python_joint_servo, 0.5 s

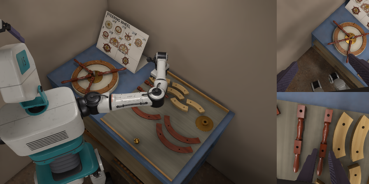R joints 88 110 -91 82 -89 87 -52, 219 -696 76, 0 0 -100, 42 -91 0, 28. L joints 142 19 -84 67 -55 106 -131, 417 52 529, 27 -25 -93, -23 -95 19, 128. Torso joints 363. Base. Camera -639 -185 1311, 55 -24 -80, -39 -92 0
right.servo_j([1.543, 1.921, -1.596, 1.438, -1.554, 1.522, -0.913])
right.gripper.move(0.028)
left.servo_j([2.473, 0.330, -1.470, 1.162, -0.962, 1.842, -2.280])
left.gripper.move(0.128)
torso.move(0.363)
base.move(0.000, 0.000, 0.000)

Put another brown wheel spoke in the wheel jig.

right.servo_j([1.510, 1.902, -1.711, 1.424, -1.521, 1.377, -0.914])
